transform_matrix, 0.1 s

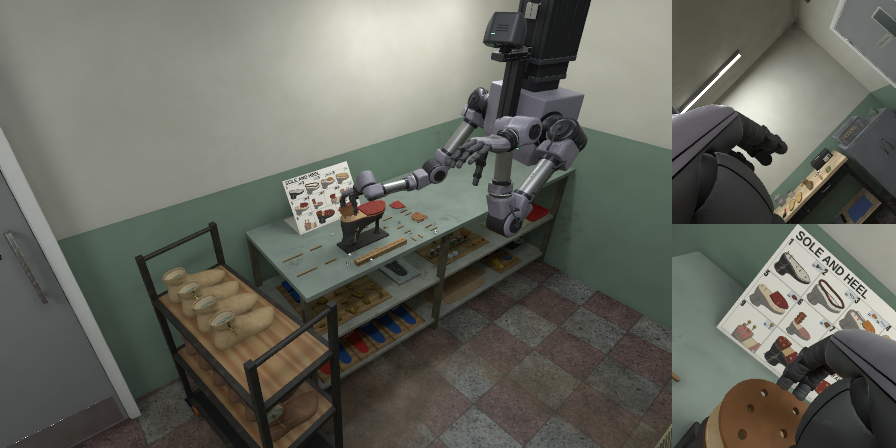R 575 -409 221, -1 -1 -100, 31 -95 1, 72, tips 15 3 124, 24 89 125, 5 90 125, -12 43 56, -28 40 51. L 514 339 734, 63 20 -75, -77 -1 -64, 96, tips 15 12 123, 26 -105 124, 5 -106 125, -16 -106 122, -40 -102 103. Base. Camera 1170 1197 1232, -26 -80 -54, -94 33 -3
right matrix: 0.952 0.307 -0.008 0.575 0.307 -0.952 -0.012 -0.409 -0.012 0.009 -1.000 0.221; gripper: 0.072; thumb: 0.015 0.003 0.124; index: 0.024 0.089 0.125; middle: 0.005 0.090 0.125; ring: -0.012 0.043 0.056; little: -0.028 0.040 0.051
left matrix: 0.140 -0.767 0.626 0.514 -0.979 -0.012 0.204 0.339 -0.150 -0.642 -0.752 0.734; gripper: 0.096; thumb: 0.015 0.012 0.123; index: 0.026 -0.105 0.124; middle: 0.005 -0.106 0.125; ring: -0.016 -0.106 0.122; little: -0.040 -0.102 0.103
base: 0.000 0.000 0.000

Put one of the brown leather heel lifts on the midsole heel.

right matrix: 0.951 0.307 -0.011 0.575 0.307 -0.952 -0.009 -0.409 -0.013 0.005 -1.000 0.218; gripper: 0.057; thumb: 0.016 0.023 0.123; index: 0.024 0.078 0.125; middle: 0.004 0.079 0.124; little: -0.028 0.041 0.051
left matrix: 0.140 -0.767 0.626 0.514 -0.979 -0.012 0.204 0.339 -0.150 -0.641 -0.752 0.733
